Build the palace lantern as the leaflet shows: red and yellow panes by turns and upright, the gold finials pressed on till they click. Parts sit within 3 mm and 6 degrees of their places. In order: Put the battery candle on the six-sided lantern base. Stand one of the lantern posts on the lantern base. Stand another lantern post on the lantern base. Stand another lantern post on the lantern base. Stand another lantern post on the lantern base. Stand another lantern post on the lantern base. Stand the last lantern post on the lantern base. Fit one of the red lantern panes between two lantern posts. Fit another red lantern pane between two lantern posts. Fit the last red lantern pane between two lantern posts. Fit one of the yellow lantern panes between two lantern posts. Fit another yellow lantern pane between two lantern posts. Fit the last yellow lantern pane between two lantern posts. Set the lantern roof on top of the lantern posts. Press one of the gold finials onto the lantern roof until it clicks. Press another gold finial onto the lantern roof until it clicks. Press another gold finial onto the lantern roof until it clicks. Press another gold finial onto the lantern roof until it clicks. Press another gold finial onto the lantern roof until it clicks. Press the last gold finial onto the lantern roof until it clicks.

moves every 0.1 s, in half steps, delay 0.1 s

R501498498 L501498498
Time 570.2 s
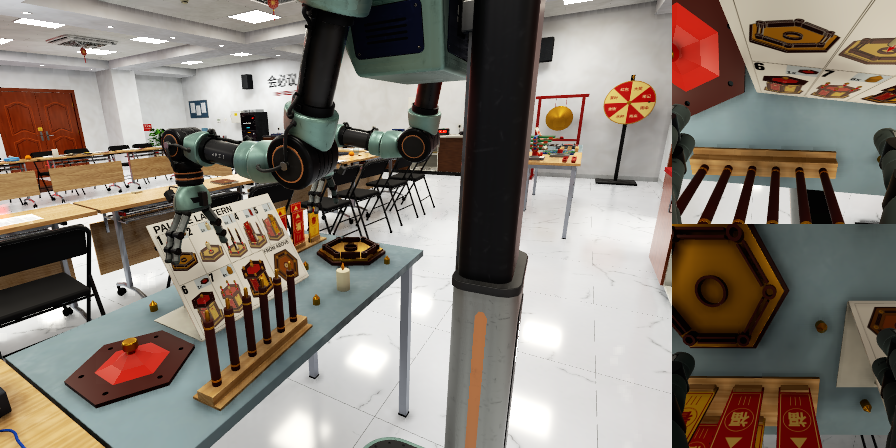C516 R490571553500600500451500413126t500425646i512574647m488574647e559519514 L420571453500600500549500587126t500575645i512426647m488426647e488517411

B500498500
B499493499
B497484497
B496476495
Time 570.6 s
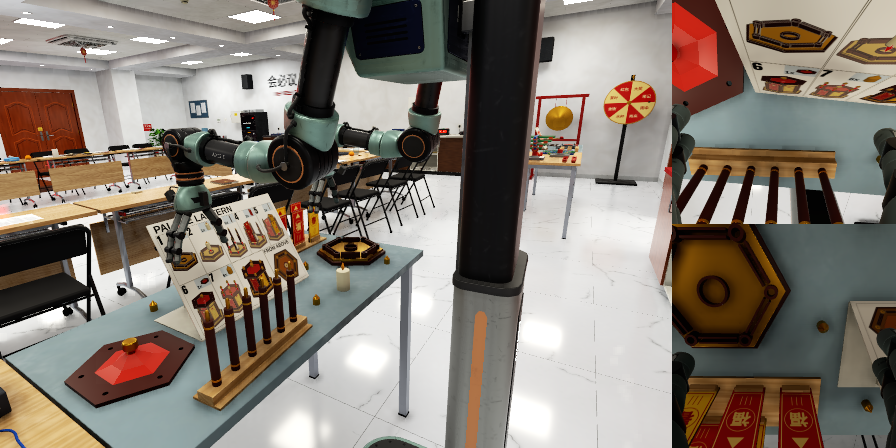C516 R491571554500600500451500413126t500425646i512574647m488574647e560519514 L420571454500600500549500587126t500575645i512426647m488426647e488517412

B495468494
B493461493
B492454492
B491447491
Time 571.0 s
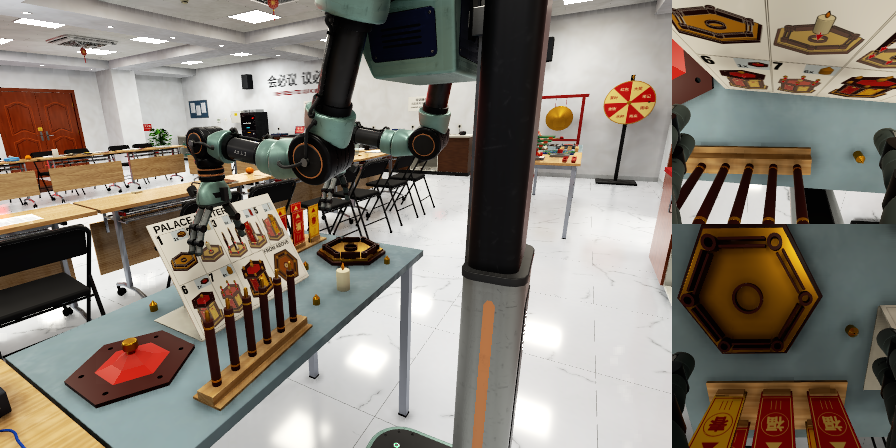C516 R500571564500600500449500414126t500425646i512574647m488574647e569519524 L428571465500600500551500586126t500575645i512426647m488426647e496517423

B490442490
B489438489
B489434488
B488430488
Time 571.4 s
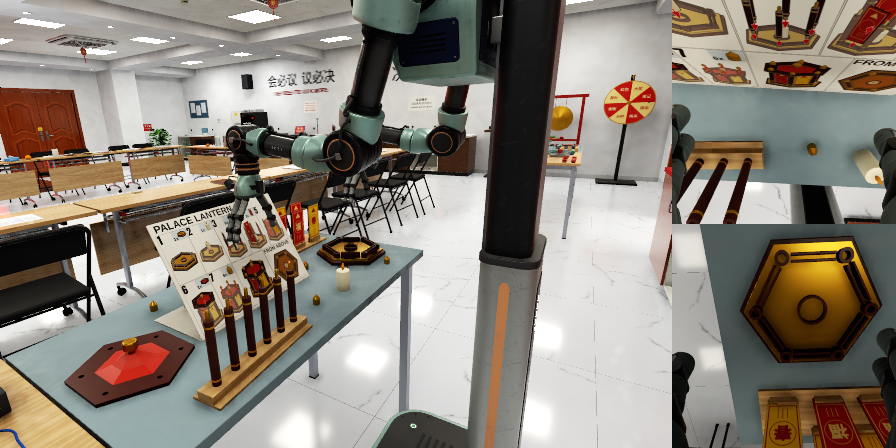C516 R522571587500600500447500415126t500425646i512574647m488574647e587519541 L447571490500600500553500585126t500575645i512426647m488426647e511517442

B487428487
B487425487
B487425487
B487425487
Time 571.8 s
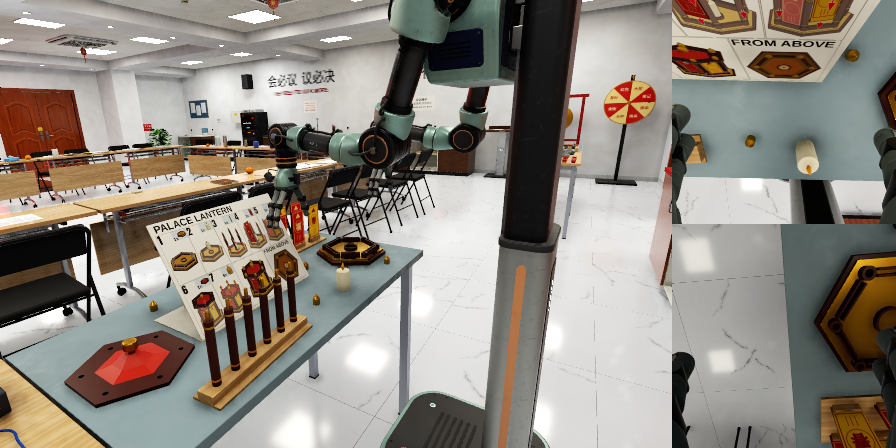C516 R547571611500600500444500417126t500425646i512574647m488574647e610519563 L469571517500600500556500583126t500575645i512426647m488426647e530517467

B487425486
B488428487
B488430487
B488436489
